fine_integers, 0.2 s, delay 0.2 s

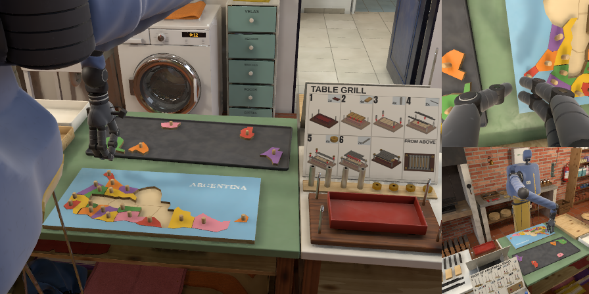R 676 -98 880, -6 -4 -100, -97 26 4, 11, tips 0 -17 176, 15 17 178, -15 16 178. Base. Camera -636 -547 1670, 86 5 -50, 5 -100 -2
67628,-9754,87958,18755,-24339,-53,1133,0,-1729,17580,1517,1668,17756,-1517,1641,17774,0,0,0

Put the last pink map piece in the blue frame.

77789,-14702,87989,25101,-17821,85,1371,0,-1905,17655,1517,1687,17757,-1517,1793,17822,0,-2,-1
